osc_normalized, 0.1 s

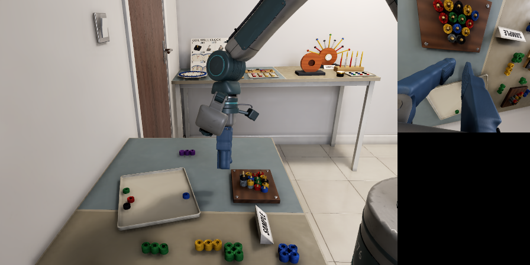R 496 -106 77, -1 25 -97, 2 97 25, 19. Base. Camera 426 544 432, 19 -91 -38, -98 -19 -3

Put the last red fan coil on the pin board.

[0.139, 0.056, -0.004, -0.002, -0.008, -0.204, 0.59, 0.000, 0.000, 0.000]
